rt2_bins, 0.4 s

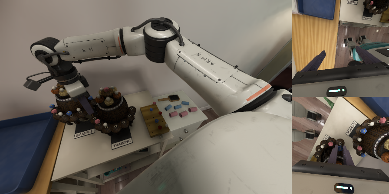R 517 14 235, 0 0 -100, 99 16 0, 20. L 208 309 512, 0 0 -100, 0 -100 0, 128. Base. Head -34 45. Camera 137 -45 600, 59 -39 -71, -56 -83 0

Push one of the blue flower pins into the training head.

0 128 128 124 128 128 128 255 128 128 128 128 128 128 0 128 128 128 128 128
